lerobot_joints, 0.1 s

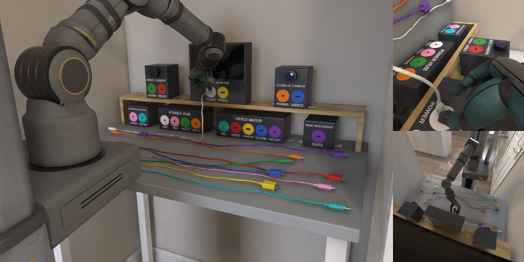R joints 10 45 -16 77 -100 -52 19, 659 -96 187, 67 -15 -72, 22 98 0, 16, tips 13 20 104, 13 59 105, 6 37 60. Torso joints 579. Base. Camera -433 -444 363, 91 32 -28, 32 -95 -3
{"j1.pos": 10.0, "j2.pos": 45.4, "j3.pos": -16.0, "j4.pos": 76.8, "j5.pos": -99.9, "j6.pos": -52.4, "j7.pos": 18.6, "grip.pos": 19, "thumb_x.pos": 12.9, "thumb_y.pos": 19.7, "thumb_z.pos": 104.4, "index_x.pos": 12.9, "index_y.pos": 59.1, "index_z.pos": 105.1, "middle_x.pos": 5.6, "middle_y.pos": 36.8, "middle_z.pos": 60.3, "t1.pos": 579.1, "forward.pos": 0.0, "left.pos": 0.0, "turn_left.pos": 0.0}

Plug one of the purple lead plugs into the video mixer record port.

{"j1.pos": 8.6, "j2.pos": 39.1, "j3.pos": -16.9, "j4.pos": 83.0, "j5.pos": -101.0, "j6.pos": -53.0, "j7.pos": 23.4, "grip.pos": 20, "thumb_x.pos": 12.7, "thumb_y.pos": 18.7, "thumb_z.pos": 104.7, "index_x.pos": 12.8, "index_y.pos": 59.7, "index_z.pos": 105.4, "middle_x.pos": 5.6, "middle_y.pos": 36.8, "middle_z.pos": 61.9, "t1.pos": 579.1, "forward.pos": 0.0, "left.pos": 0.0, "turn_left.pos": 0.0}
